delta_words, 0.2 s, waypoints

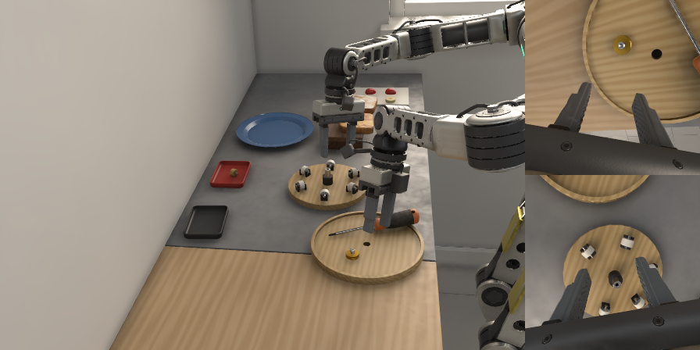R 124 696 1286, -7 98 -20, -94 -14 -33, 54. L 177 724 1023, -17 95 -25, 65 30 70, 50. Base. Camera 1686, -4 50 86, 100 7 0

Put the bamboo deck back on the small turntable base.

R right 14 down 11 near 26 tipaway 4 ccw 18 tipleft 2 close 8 L left 3 down 2 near 9 tipnear 1 cw 20 tipright 6 close 2 B500500500
